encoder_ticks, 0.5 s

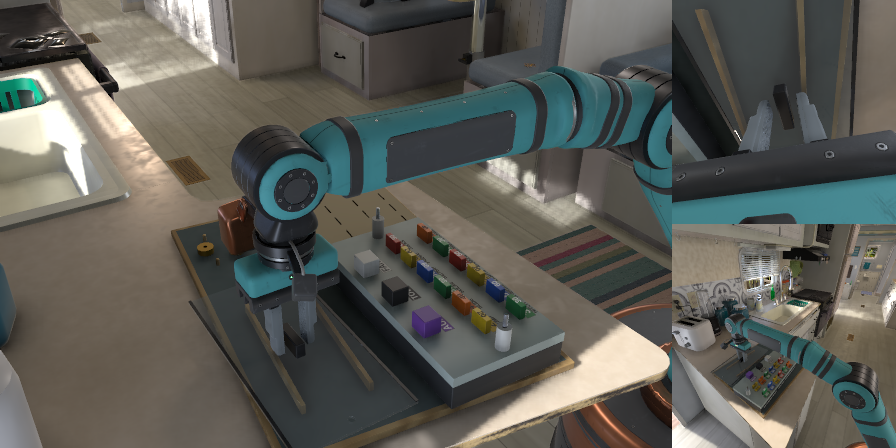R joints 20 30 59 0 91 86, 896 -307 44, -1 0 -100, 96 -28 -1, 29. Camera 1342 208 608, -61 -60 -51, -69 73 -3
2277,2392,2720,2045,3080,3030,29

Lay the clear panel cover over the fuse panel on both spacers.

2277,2390,2713,2046,3083,3030,0
